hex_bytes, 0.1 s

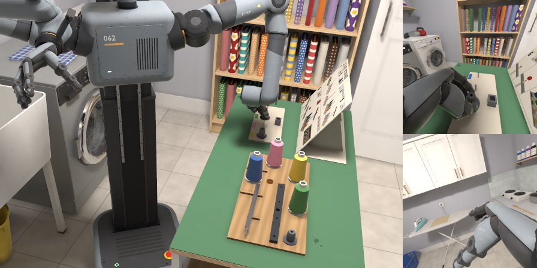R -315 424 818, 56 55 -62, -67 -14 -73, 96, tips 17 -13 122, 29 106 123, 6 107 125, -18 107 121. L 303 836 1480, 54 82 17, 29 1 -96, 18, tips 17 -30 123, 25 -65 124, 6 -63 124, -14 -42 56. Base. Camera 916, 2 54 84, 100 -4 0

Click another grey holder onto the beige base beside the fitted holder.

8008008008008008000008008008008008008008008008008008008007F18068158017E6800F89800800800800800800800800800800800800800800800
